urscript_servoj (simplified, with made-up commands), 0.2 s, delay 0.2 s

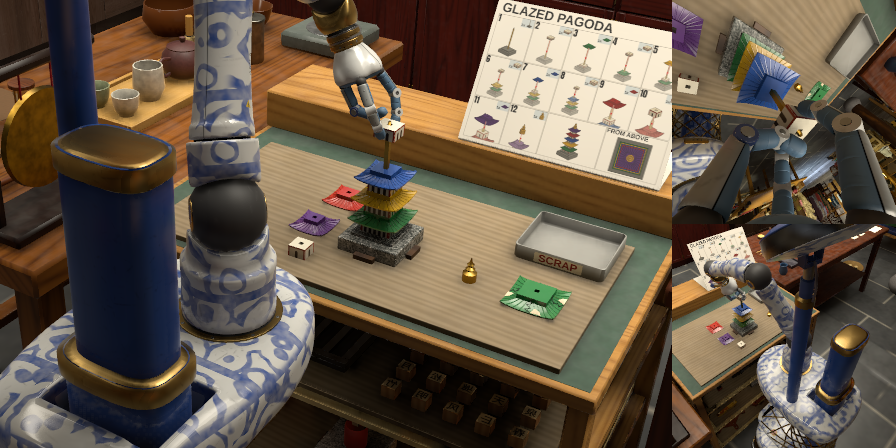R joints -44 26 -39 96 -14 68 102, 507 -9 1049, 0 -48 -88, 1 -88 48, 31, tips 0 16 116, 27 11 149, -25 10 149. Torso joints 523. Base. Camera -944 -722 1777, 76 42 -50, 50 -87 4
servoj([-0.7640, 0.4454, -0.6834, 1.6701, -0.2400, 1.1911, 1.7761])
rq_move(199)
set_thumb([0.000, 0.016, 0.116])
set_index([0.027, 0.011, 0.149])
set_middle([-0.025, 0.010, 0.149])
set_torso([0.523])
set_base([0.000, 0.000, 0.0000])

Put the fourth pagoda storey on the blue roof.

servoj([-0.7546, 0.4920, -0.6689, 1.7285, -0.2245, 1.0971, 1.8034])
rq_move(225)
set_thumb([0.000, 0.015, 0.117])
set_index([0.016, 0.009, 0.147])
set_middle([-0.015, 0.009, 0.147])
set_base([0.000, 0.000, -0.0001])
